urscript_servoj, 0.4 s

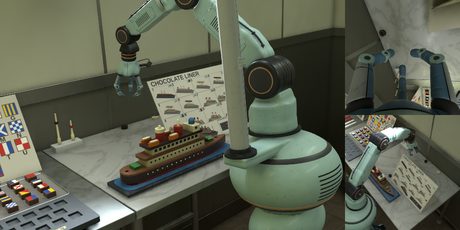R joints -11 36 78 -8 49 -122, 620 102 1021, 20 -5 -98, -72 67 -18, 41, tips 0 -29 147, 25 14 146, -25 14 146. Torso joints 304. Base. Camera -777 988 1430, 75 -59 -30, -63 -77 -6
servoj([-0.1978, 0.6277, 1.3666, -0.1419, 0.8631, -2.1275])
rq_move(181)
set_thumb([0.000, -0.029, 0.147])
set_index([0.025, 0.014, 0.146])
set_middle([-0.025, 0.014, 0.146])
set_torso([0.304])
set_base([0.000, 0.000, 0.0000])

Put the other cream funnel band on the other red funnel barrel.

servoj([-0.0512, 0.7427, 1.2334, -0.1258, 0.7831, -2.0433])
rq_move(180)
set_thumb([0.000, -0.028, 0.146])
set_index([0.024, 0.014, 0.146])
set_middle([-0.025, 0.015, 0.146])
